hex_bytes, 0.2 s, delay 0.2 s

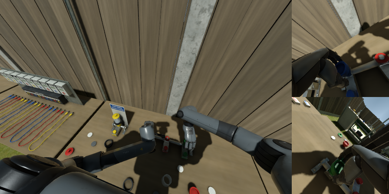R 283 673 275, 0 100 1, -2 1 -100, 56, tips 16 11 124, 27 84 125, 6 83 125, -16 82 121. L 33 677 348, 1 100 -1, -8 -1 -100, 57, tips 17 -10 124, 27 -83 125, 6 -82 125, -16 -83 121. Base. Camera 775, 0 68 73, 100 0 0

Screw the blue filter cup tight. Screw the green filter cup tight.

8008057F97F87FF82AA997F87EA7F680780E8018007DF7F88087B88018008028088027FF845A797FF7E67F57FC8337F78007FB7FA7FA7D6801800800800
